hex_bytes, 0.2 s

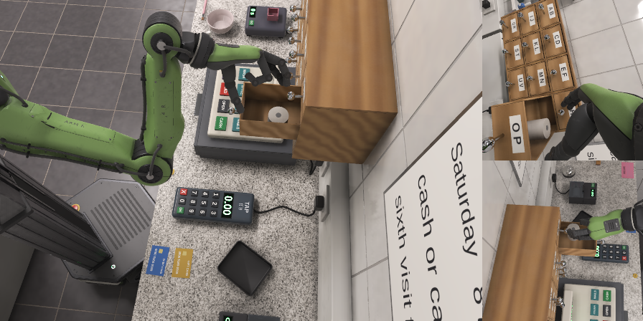R 33 625 442, 47 74 -48, 85 -23 47, 90, tips 15 -4 124, 24 99 126, 6 102 125, -10 40 66. Camera 2011, -1 91 42, 100 1 0

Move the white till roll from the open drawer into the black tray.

8238107FC80080080046F80282F8047FE7DD8058007C4800800800800
